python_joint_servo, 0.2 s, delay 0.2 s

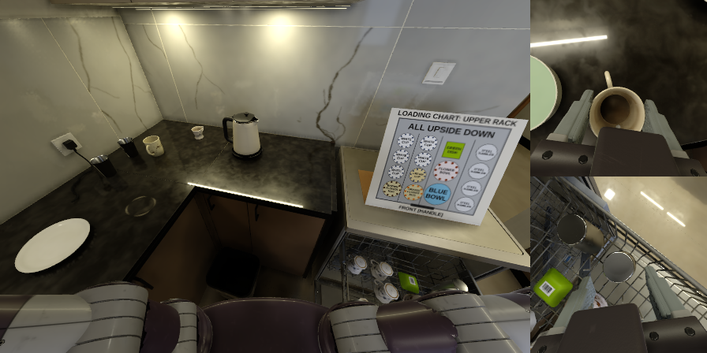R joints 87 63 9 72 -137 -19 110, 139 -754 693, 24 -34 -91, -83 -56 -1, 69. L joints 106 9 19 112 -133 -29 91, 24 592 906, 26 39 -88, 84 -55 0, 67. Torso joints 586. Base. Head 0 43. Camera 22 -1 1467, 73 0 -68, 0 -100 0
right.servo_j([1.519, 1.101, 0.157, 1.263, -2.390, -0.332, 1.919])
right.gripper.move(0.069)
left.servo_j([1.855, 0.161, 0.331, 1.957, -2.325, -0.511, 1.591])
left.gripper.move(0.067)
torso.move(0.586)
base.move(0.000, 0.000, 0.000)
head.move(0.001, 0.751)

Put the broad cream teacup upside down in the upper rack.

right.servo_j([1.516, 1.103, 0.154, 1.262, -2.395, -0.332, 1.928])
left.servo_j([1.849, 0.164, 0.332, 1.955, -2.320, -0.505, 1.591])
left.gripper.move(0.057)
